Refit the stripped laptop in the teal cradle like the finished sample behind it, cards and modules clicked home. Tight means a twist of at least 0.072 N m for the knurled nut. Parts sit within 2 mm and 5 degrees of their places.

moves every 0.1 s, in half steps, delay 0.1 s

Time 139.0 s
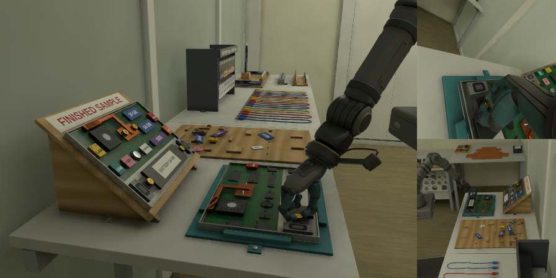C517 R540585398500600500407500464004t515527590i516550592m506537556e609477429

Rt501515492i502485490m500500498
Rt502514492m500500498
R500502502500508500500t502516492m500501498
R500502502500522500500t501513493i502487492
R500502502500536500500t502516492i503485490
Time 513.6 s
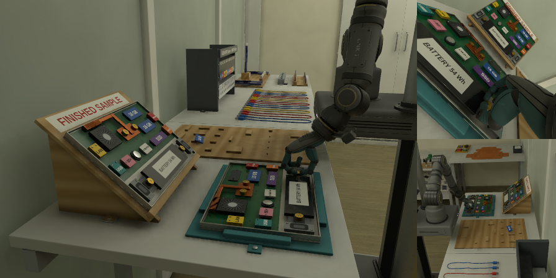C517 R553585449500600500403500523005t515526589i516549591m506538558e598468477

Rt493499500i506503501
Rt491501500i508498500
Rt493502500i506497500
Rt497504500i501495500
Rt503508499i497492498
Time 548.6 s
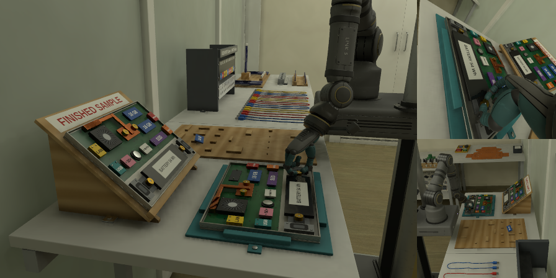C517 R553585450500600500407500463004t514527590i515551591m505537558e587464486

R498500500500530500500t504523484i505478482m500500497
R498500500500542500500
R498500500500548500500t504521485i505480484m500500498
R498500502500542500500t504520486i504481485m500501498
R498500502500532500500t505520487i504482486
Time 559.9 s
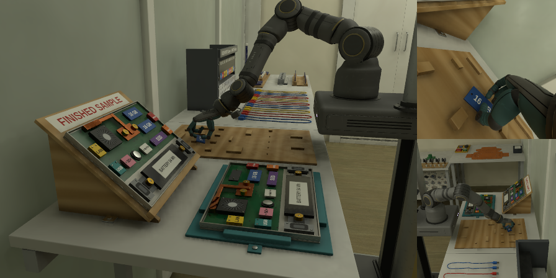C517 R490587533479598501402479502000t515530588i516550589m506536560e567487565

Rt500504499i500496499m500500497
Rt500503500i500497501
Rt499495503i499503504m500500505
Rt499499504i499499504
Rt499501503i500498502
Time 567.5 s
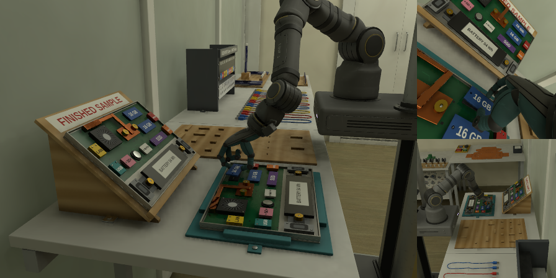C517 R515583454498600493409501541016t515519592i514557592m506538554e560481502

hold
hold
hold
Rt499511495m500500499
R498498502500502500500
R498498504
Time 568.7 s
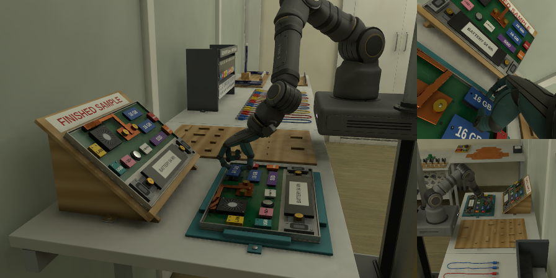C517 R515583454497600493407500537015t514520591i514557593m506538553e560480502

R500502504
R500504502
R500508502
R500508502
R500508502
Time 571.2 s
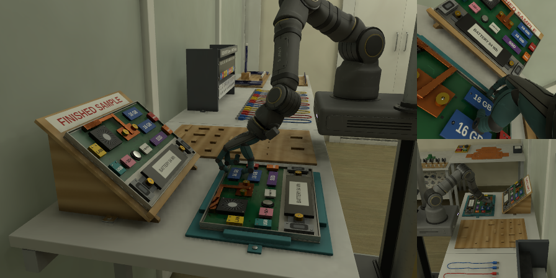C517 R515585454497600492405500532019t514518590i514561592m506537557e560481502

R502488502510500497500m500500504
R502486500512500497500m500499503
R502486500514500496500
R502490500510500497500m500500501
hold
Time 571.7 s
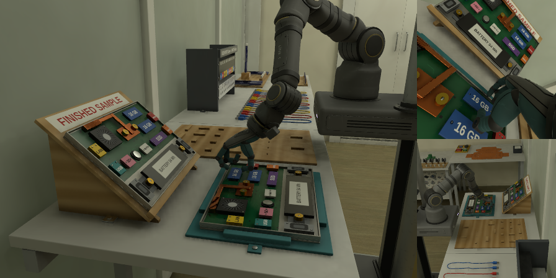C517 R515583454499600499405499532018t514518590i514561591m506536562e560481501

hold
hold
hold
R500498502t500504500i500496500
R500498500i500495500
Rt501504500
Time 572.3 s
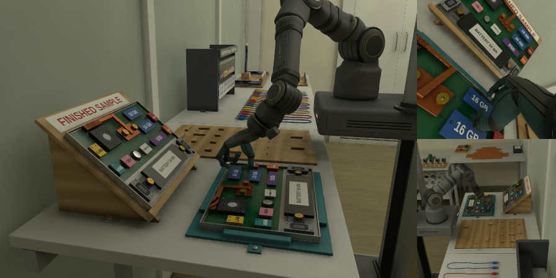C517 R515583454500600500405499532014t514521590i514558591m506537562e560481501

Ri501495500
Rt501502500i501495500
R500498502t500502500i500495500
Rt500503500i500495500
Rt500503500i501495500
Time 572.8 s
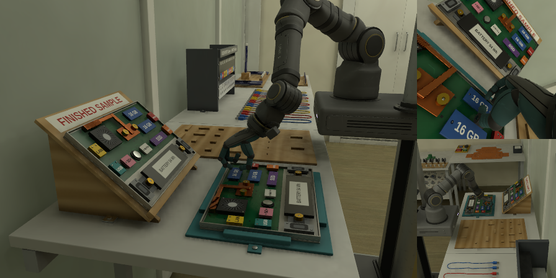C517 R515583454499600500405499532006t515525591i515551592m506537562e560481501

R500502502t500503500i501495500
R500506502t500503500i501495500
R500510502t500503500i500495500
R500512502t500504500
R500514502t500504500
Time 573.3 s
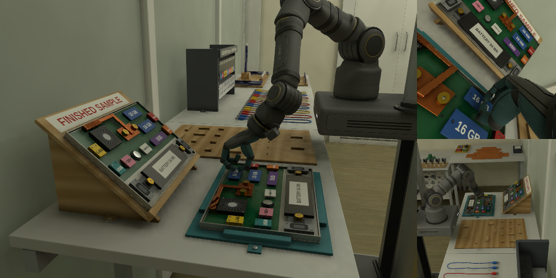C517 R515584454500600500405500532000t515529591i516543592m506537562e560482500

R500516502t500504500
R498516504t500505500
R498520504500500498500
R499526506t500504500
R499530506
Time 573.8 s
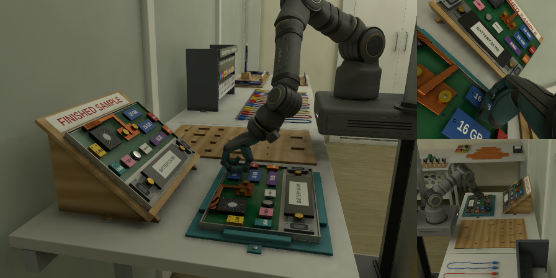C517 R515585454499600500405499532000t515533590i516543591m506537562e560482500

hold
hold
hold
R500518504t500496501i499507502
R500510502t500489502i498514502
R500500502t499481503i497523502
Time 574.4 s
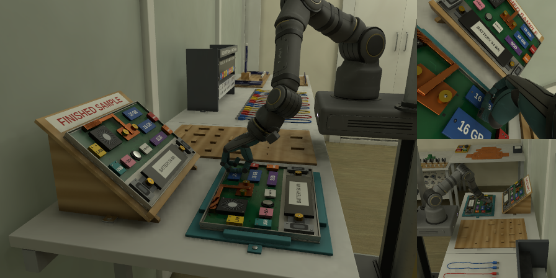C517 R515586454499600499405500532000t515533588i516543589m506537562e560483500

R500490500t499473502i496530502
R502484502t498471500i496530499
R502478500t498478497i498514499
R504456498t499497499i500500501
R507436491t501505499i501492502
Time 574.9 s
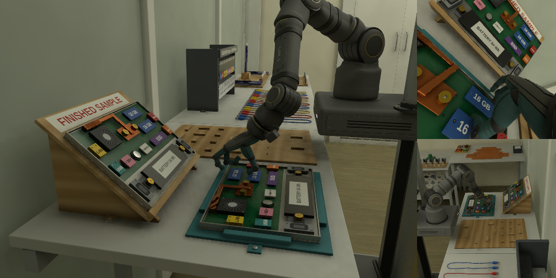C517 R515584454500600500405500532042t512502591i512577590m506537562e560481501

R518406478t501507499
R527384467i500496500
R533372456i500498500e538442512
R535376454e537450508
R530396461e531462507
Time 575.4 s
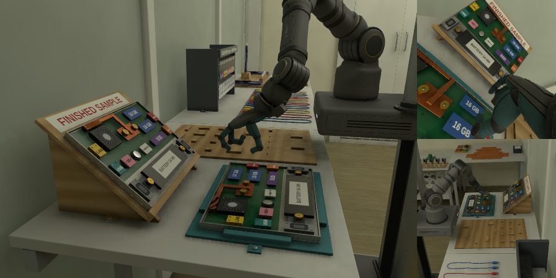C517 R519565449500600500405500532030t513510591i513569591m506537562e567470503

R523422469e524474501
R516452482500500500500e514484500
hold
hold
R500496500
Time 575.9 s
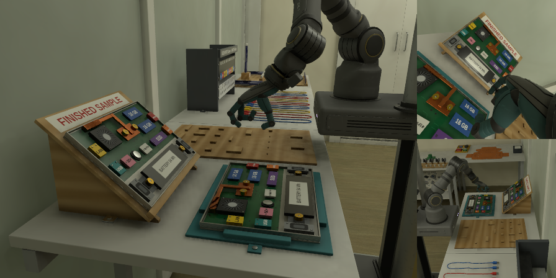C517 R523553444500600500405500532030t513510591i513569591m506537562e570467503

hold
hold
hold
hold
hold
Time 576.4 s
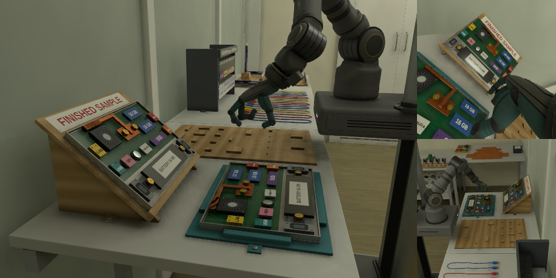C517 R523553443500600500405500532030t513510591i513569591m506537562e570467503

hold
hold
hold
hold
hold
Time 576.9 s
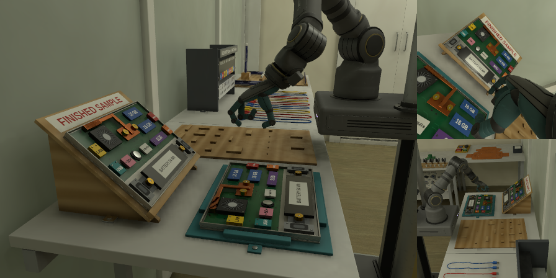C517 R523553443500600500405500532030t513510591i513569591m506537562e570467503

done
